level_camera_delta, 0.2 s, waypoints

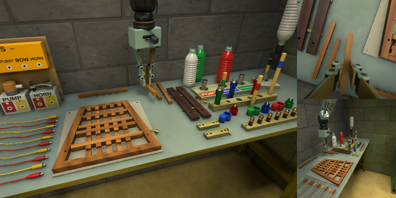R -18 345 775, 0 100 1, -90 1 -44, 15. Base. Camera 429, -1 50 87, 100 2 0

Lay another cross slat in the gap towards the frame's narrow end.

R460499453498464500485 B500500500
